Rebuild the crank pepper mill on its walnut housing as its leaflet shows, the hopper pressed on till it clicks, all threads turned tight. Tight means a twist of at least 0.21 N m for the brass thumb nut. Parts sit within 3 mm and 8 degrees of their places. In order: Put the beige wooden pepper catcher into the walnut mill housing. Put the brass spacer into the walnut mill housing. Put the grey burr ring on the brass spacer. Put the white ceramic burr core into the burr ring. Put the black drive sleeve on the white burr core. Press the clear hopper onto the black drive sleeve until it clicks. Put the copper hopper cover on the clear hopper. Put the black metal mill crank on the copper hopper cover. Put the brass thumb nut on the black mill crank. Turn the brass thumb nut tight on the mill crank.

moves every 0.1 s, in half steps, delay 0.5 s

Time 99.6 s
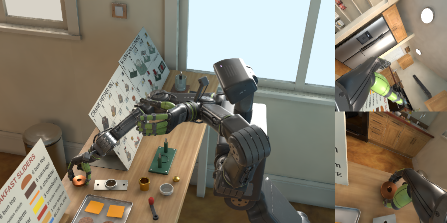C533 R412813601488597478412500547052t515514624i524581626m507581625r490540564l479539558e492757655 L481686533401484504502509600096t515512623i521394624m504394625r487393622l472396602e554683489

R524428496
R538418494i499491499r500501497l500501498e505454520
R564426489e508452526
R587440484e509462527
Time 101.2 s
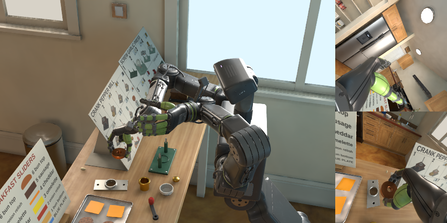C533 R455779606486597479416500555051t516514624i524580625m507581625r490543556l478541551e500737675 L481686533401484504502509600096t515512623i521394624m504394625r487393622l472396602e554683489

R543488606501518499500e583504567
R542488604501518499500e588510563
R540488603500518500500e592514556
R539490604500518500500e597518549
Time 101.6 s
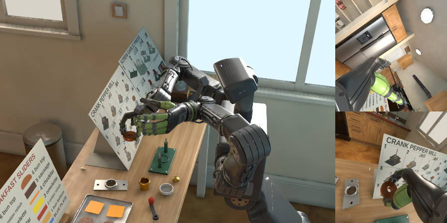C533 R465776632483597481426500567051t516514624i524580625m507581625r490543556l478541551e516737696 L481686533401484504502509600096t515512623i521394624m504394625r487393622l472396602e554683489

R539490604501520499500e598516542
R539490604501520499500
R540492603500518500500
R542494601500518500500
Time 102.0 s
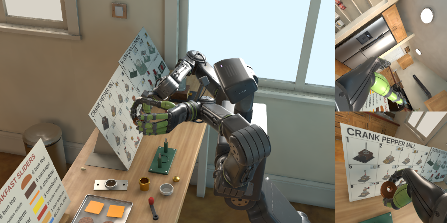C533 R474773654480597483435500576051t516514624i524580625m507581625r490543556l478541551e535739709 L481686533401484504502509600096t515512623i521394624m504394625r487393622l472396602e554683489

R544494601501518499500
R544494601501518499500
R546496600500518500500
R544498599500520500500t500518497
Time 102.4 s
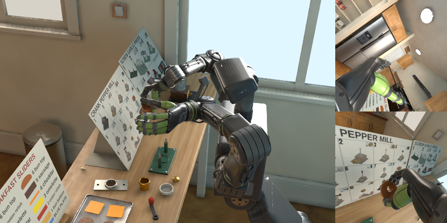C533 R483772677478597486447500585051t516514624i524580625m507581625r490543556l478541551e557743717 L482686533401484504502509600096t515512623i521394624m504394625r487393622l472396602e554683489

R543498600501520499500
R542496601503518500500
R542496601503518500500e554520484
R542498601500518500500e541516488
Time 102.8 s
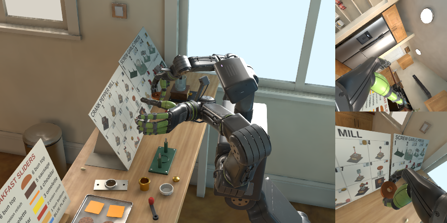C533 R493771700477597489458501591051t516514624i524580625m507581625r490543556l478541551e577749718 L482686533401484504502509600096t515512623i521394624m504394625r487393622l472396602e554683489

R539498601500518500500e534512489
R540500600501520499500e527510491
R539500598503518500500
R538500594501518501500
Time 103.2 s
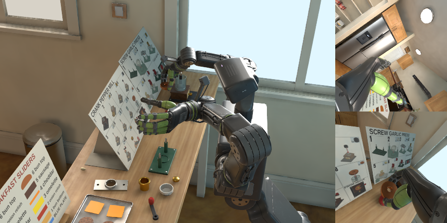C533 R501771720476597492470500595051t515514624i524580625m507581625r490543556l478541551e588751716 L482686533401484504502509600096t515512623i521394624m504394625r487393622l472396602e554683489

R533502584500516500500
R525504570501514499500
R519504554503510500500
R515504539503508500500
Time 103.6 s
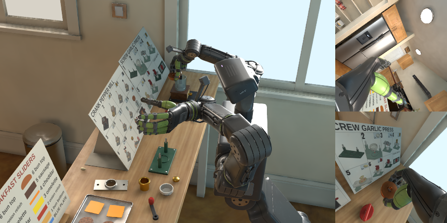C533 R512772745475597495484501599051t515514624i524580625m507581625r490543556l478541551e597755713 L482686533401484504502509600096t515512623i521394624m504394625r487393622l472396602e554683489

R508502520
hold
hold
R497496497
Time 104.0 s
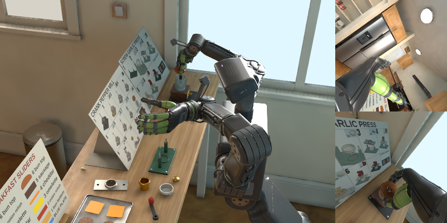C533 R518773761475597498494501600051t515514624i524580625m507581625r490543556l478541551e598754713 L482686533401484504502509600096t515512623i521394624m504394625r487393622l472396602e554683489

hold
hold
R497498497
R494498494
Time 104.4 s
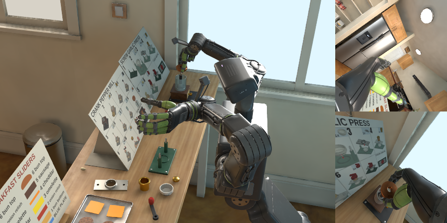C533 R520774764475597499496500600051t515514624i524580625m507581625r490543556l478541551e599754713 L482686533401484504502509600096t515512623i521394624m504394625r487393622l472396602e554683489

hold
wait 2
R497502500503500500500
R497508500506500500500
R497510500
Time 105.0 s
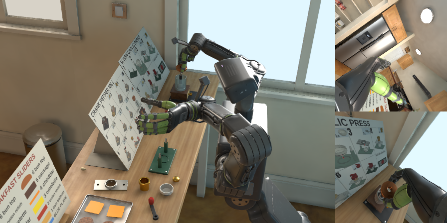C533 R519773763475597499496500600051t515514624i524580625m507581625r490543556l478541551e598754713 L482686533401484504502509600096t515512623i521394624m504394625r487393622l472396602e554683489

R497508500
R500510500
R499508499
R499504499e501508499
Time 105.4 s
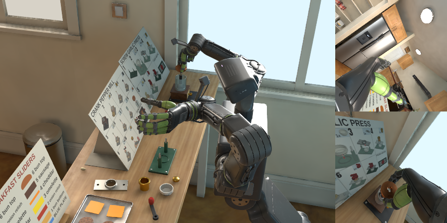C533 R519775764475597501496498600051t515514624i524580625m507581625r490543556l478541551e599754712 L482686533401484504502509600096t515512623i521394624m504394625r487393622l472396602e554683489

hold
Rt502518497
hold
R497498497
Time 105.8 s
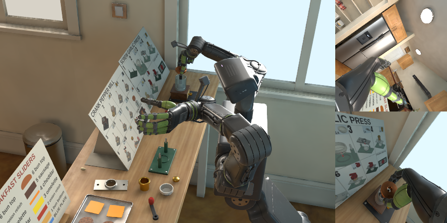C533 R519777764475597501497498600051t515514624i524580625m507581625r490543556l478541551e600754712 L482686533401484504502509600096t515512623i521394624m504394625r487393622l472396602e554683489

R497510497
R499522499
R501522499
R499516499
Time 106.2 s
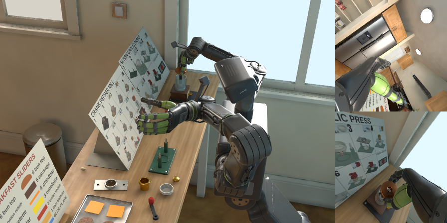C533 R519777764475597501496498600051t516514624i524580625m507581625r490543556l478541551e600755712 L482686533401484504502509600096t515512623i521394624m504394625r487393622l472396602e554683489

R497512497
R497512497
R497514497
R499512499
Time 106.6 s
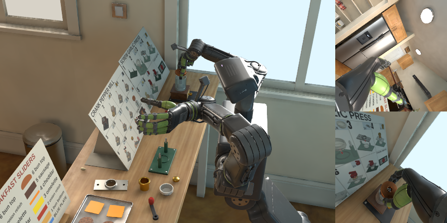C533 R519781764475597501497498600051t516514624i524580625m507581625r490543556l478541551e601755712 L482686533401484504502509600096t515512623i521394624m504394625r487393622l472396602e554683489

R499506499
hold
hold
Rt500514498i499493499m500493499
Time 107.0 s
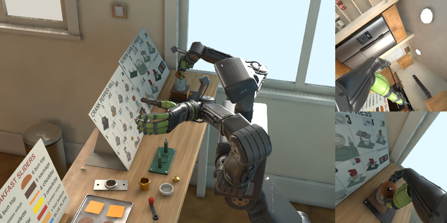C533 R519784764475597502496497600051t516514624i524580625m507581625r490543556l478541551e601755711 L482686533401484504502509600096t515512623i521394624m504394625r487393622l472396602e554683489

Rt500505500i500498500m500498500
Rt500499500i500501500m500501500
Rt500497500i500503500m500503500
Rt500495500i500505500m500505500
Rt500493500i500506500m500506500r500498504l500500503
Rt500495500i500503500m500503500l500499503
Rt499498500r500498507l501498506
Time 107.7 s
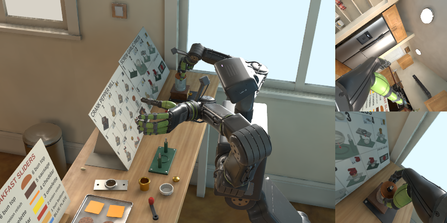C533 R519785764475597501497498600052t516514624i524581625m507581626r490543556l478541551e601755711 L482686533401484504502509600096t515512623i521394624m504394625r487393622l472396602e554683489

Rl500499504
Rr500500503l500500503
R499496499r500500502l500500502
R500486497r500500502
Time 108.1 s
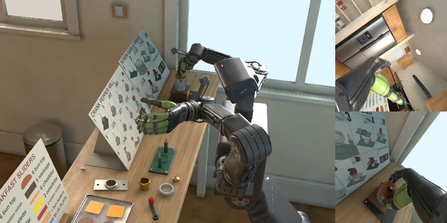C533 R519785764475597501496498600064t516508625i524586626m507587626r490542557l478541552e601755711 L482686533401484504502509600096t515512623i521394624m504394625r487393622l472396602e554683489

R499474496r500500502
R499460496r500500502l500500501
R497450491
R492448466500494500500r500499501
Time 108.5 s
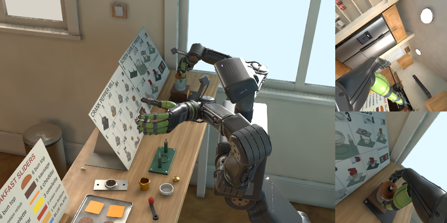C533 R519785764475597502496498600065t515507624i524587625m507587626r490541563l478540557e601755711 L482686533401484504502509600096t515512623i521394624m504394625r487393622l472396602e554683489

R486456433500490500500l501500501
R482470406500486500500e501508499
R478482388500482500500e501510499
R476488379499480499500l500499500e496504501
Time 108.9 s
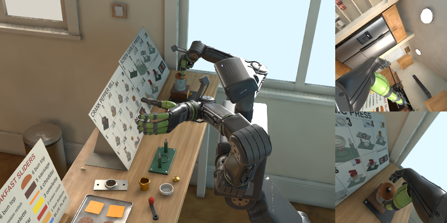C533 R519779763475597501497498600065t515507624i524586625m507587626r490541565l478540558e600755712 L482686533401484504502509600096t515512623i521394624m504394625r487393622l472396602e554683489

R472490378497480500500e483496505
R466490378497480500500
R462488379499480499500
R456486382499480499500
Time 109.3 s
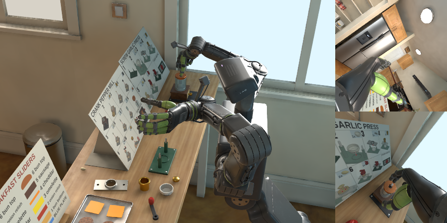C533 R516771748474597500488497599065t515507624i524586625m507587626r490540566l479540559e601756712 L482686533401484504502509600096t515512623i521394624m504394625r487393622l472396602e554683489

R450486384497480500500
R445484387497480500500
R440482388499482499500
R437480391499482499500
